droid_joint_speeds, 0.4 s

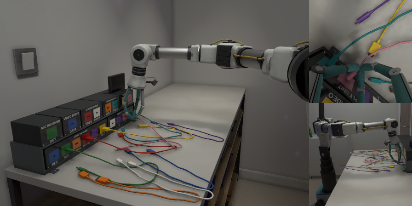R joints 101 55 -92 65 -92 81 88, 707 -420 45, 18 -2 -98, -20 98 -6, 0, tips 0 -10 199, 4 2 200, -3 3 199. Torso joints 246. Base. Camera 199 549 393, 37 -89 -25, -93 -38 -1

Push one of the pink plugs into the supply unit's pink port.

[-0.01, -0.04, 0.01, -0.07, 0.01, -0.01, 0.00, 0.72, 0.000, 0.000, 0.000, 0.000, 0.000, 0.000, 0.000, 0.000, 0.000, 0.000, 0.000, 0.000, 0.000]
